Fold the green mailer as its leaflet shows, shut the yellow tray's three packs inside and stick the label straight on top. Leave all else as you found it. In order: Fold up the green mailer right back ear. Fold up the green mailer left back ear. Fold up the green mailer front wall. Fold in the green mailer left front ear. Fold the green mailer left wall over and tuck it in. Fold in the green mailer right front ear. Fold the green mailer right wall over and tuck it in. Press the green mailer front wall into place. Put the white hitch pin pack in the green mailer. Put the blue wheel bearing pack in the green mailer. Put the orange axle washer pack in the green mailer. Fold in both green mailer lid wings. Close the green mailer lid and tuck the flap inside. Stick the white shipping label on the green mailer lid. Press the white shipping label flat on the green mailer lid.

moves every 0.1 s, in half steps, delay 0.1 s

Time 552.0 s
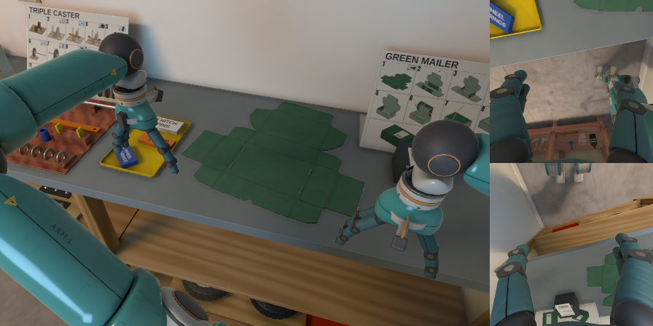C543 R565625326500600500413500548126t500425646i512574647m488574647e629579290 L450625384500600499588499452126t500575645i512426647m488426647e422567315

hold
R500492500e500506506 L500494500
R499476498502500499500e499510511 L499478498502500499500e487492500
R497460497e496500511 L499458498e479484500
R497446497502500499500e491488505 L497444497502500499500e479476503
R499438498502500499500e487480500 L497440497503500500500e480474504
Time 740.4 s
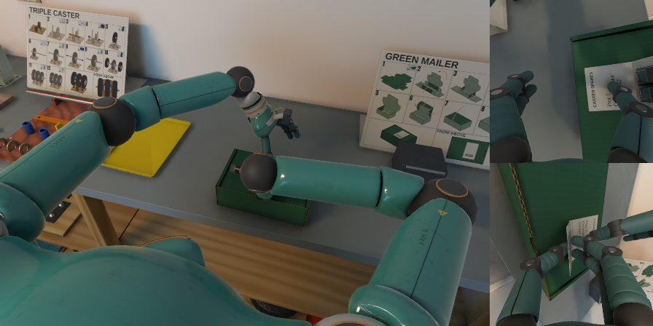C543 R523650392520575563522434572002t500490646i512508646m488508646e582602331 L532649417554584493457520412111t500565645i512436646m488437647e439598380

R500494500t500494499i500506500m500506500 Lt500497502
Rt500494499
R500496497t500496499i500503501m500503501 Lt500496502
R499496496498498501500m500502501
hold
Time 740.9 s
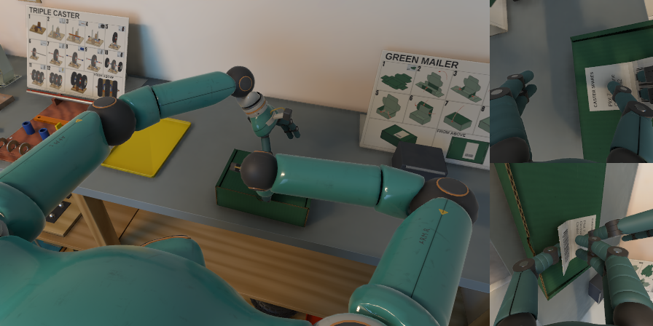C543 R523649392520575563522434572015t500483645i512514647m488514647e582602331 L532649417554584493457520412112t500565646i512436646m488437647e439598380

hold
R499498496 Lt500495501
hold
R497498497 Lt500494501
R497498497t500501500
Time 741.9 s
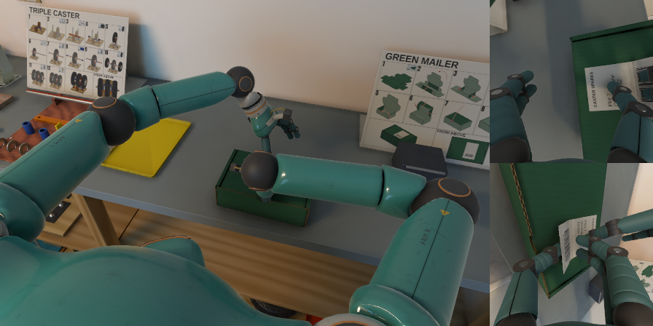C543 R523649391519575563522434572015t500483646i512515647m488514647e582602331 L532649417554584493457520412111t500565645i512436646m488437647e439598380

hold
R497498497 Lt500493501
hold
hold
Lt500493502
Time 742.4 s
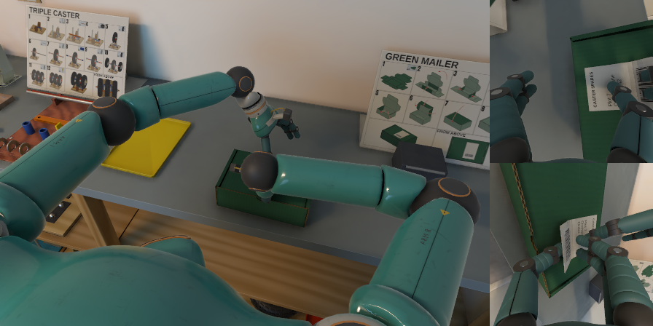C543 R523649391519575563522434572014t500483645i512515647m488514647e582602331 L532649417554584493457520412111t500565645i512436646m488437647e439598380

R499500498t500502499
hold
Rt500500501 Lt500493502
Rt500499501
hold
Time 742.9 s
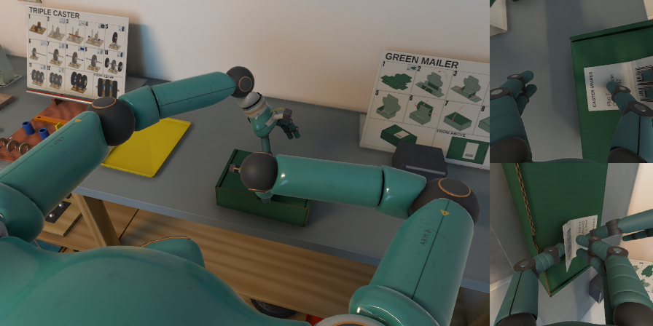C543 R522649390519575563521434572013t500484646i512515647m488514647e582602331 L532649417554584493457520412110t500564646i512436646m488437647e439598380

R503502503
R502502506
hold
Lt500494501
hold
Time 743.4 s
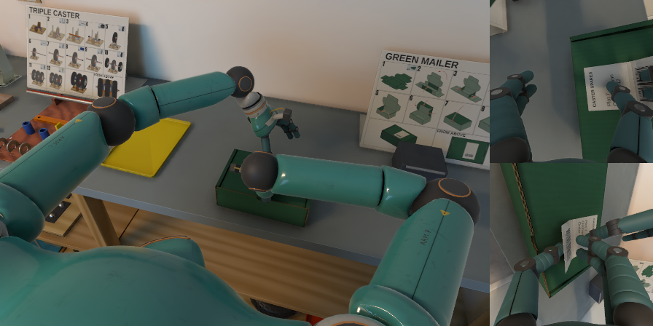C543 R523649391519575563521434572014t500484646i512515647m488514647e582602331 L532649417554584493457520412110t500564646i512436646m488437647e439598380

hold
R499500493
R497500484
R496502480 Lt500495501
R494502481
R493502480
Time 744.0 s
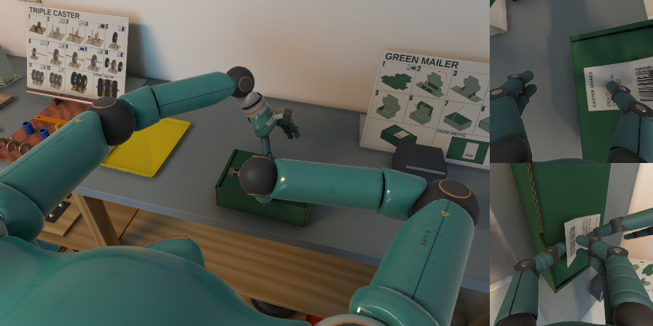C543 R522649386519575563521434572014t500484646i512515647m488514647e582602331 L532649417554584493457520412110t500564645i512436646m488437647e439598380

R493498480497502500500 Lt500495502
R493486480490502504500e498482504
R493474480484500506500
R497480487487500503500
hold
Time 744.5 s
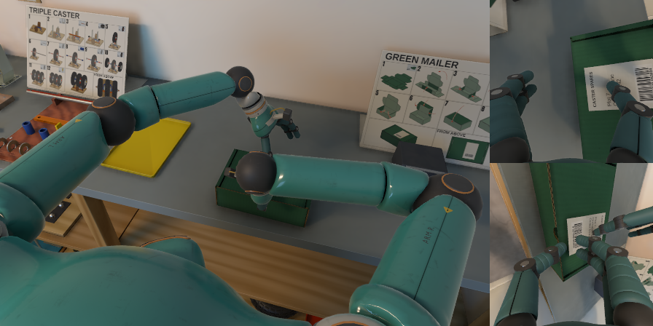C543 R520645380518581557524441577014t500484646i512515647m488514647e582599331 L532648417554584493457520412110t500564646i512436646m488437647e438598380

hold
Lt500495501
R506498500500498500500t500496500i500504500m500504500 L500514506
R533480493498494504500t500488500i500512500m500512500 L500496506
R564462485495488510500t500480500i500520500m500520500 L505478509
R578454480495486512500t500476500i500525500m500525500 L527476519t500498500
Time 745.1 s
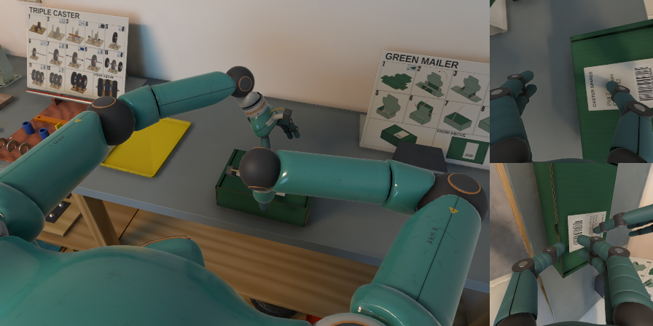C543 R524642379514582556522442579028t500476646i512522647m488521647e590596324 L532648418553584494457521412107t500561646i512436646m488437647e438597380

R580454479495486512500t500478500i500523500m500523500 L542492524t500503499
R578456480494486511500 L531512518t500504499
R572458483494488511500 L511518509t500504499
R542474490495492507500 L500520506
R513492497 L500518503
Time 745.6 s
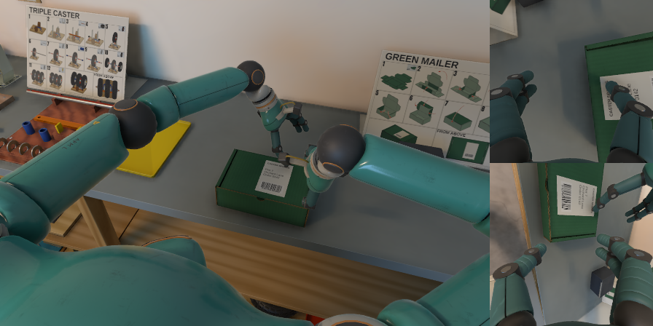C543 R544630374499585553518448584079t500452646i512547647m488547647e605587300 L539647422554584496457523413109t500563646i512436646m488437647e450598376

R501502502500500500500 L501514502
L500508500
L496488501
L488470505
L464478510
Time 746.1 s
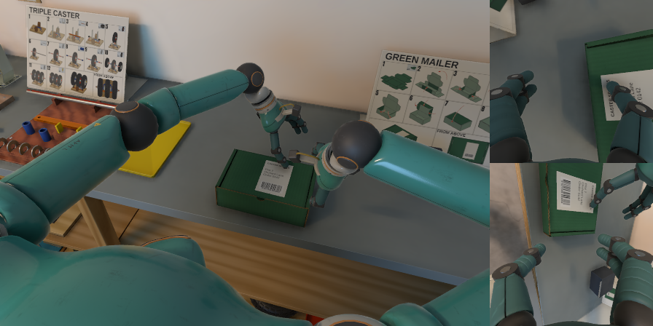C543 R544630374498585552517449584079t500451646i512548647m488548647e605587299 L538646422554584495457522412110t500564645i512436646m488437647e449596376

L442504513
L455520512
L485520507
L501520502
L503518500
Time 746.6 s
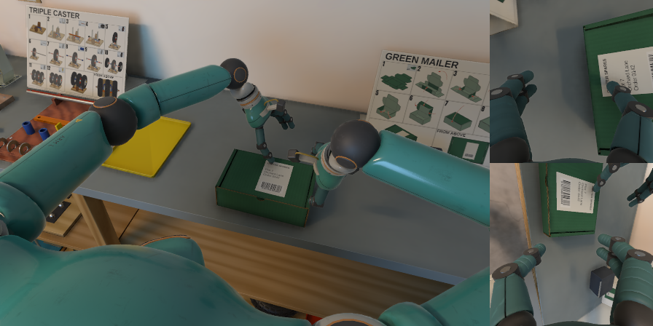C543 R544630374498585552517449584079t500451646i512548647m488548647e605587299 L529648425554584496457523413110t500564645i512436646m488437647e440599379

hold
L500508500
L498488494e487486506
L494472484e469478511
L484476461e441484517
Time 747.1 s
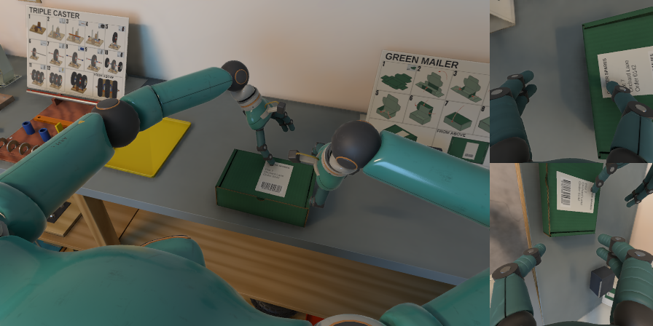C543 R544630374498585552518449584079t500451646i512548647m488548647e605587299 L529646424554584495457522412110t500564645i512436646m488437647e438596380

L476504442e427500516
L479520457
L493516485
L503518500
R500502500 L504518502
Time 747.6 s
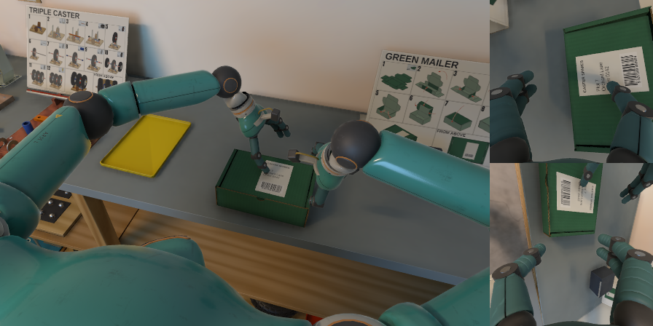C543 R544630374498585552517449584079t500451646i512548647m488548647e605587299 L525647415554584496458523412110t500564645i512436646m488437647e428598382

L501512502
L500506500
L499486493
L497470481
L492476457
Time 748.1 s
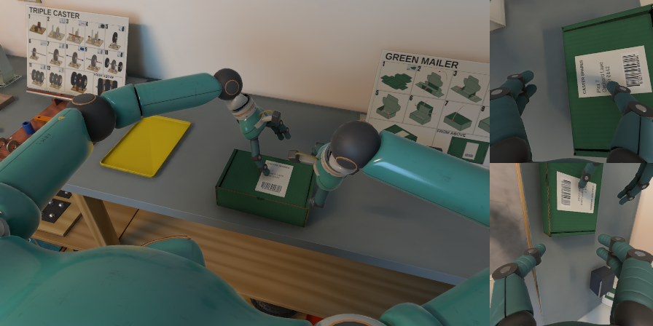C543 R544630374498585552518449584079t500451646i512548647m488548647e605587300 L525647414554584495457522412110t500564645i512436646m488437647e427596383

L485502436
L489518454
L497518487
L503518503e503502500
Re500492497 L503516503
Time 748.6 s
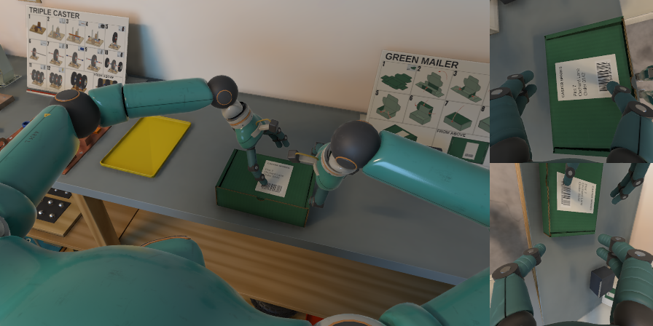C543 R544630374498585552518449584079t500451646i512548647m488548647e605587300 L523648405554584496458523412110t500564645i512436646m488437647e421597383

L501510502
L500502500
L504484499
L513466497
L536476487
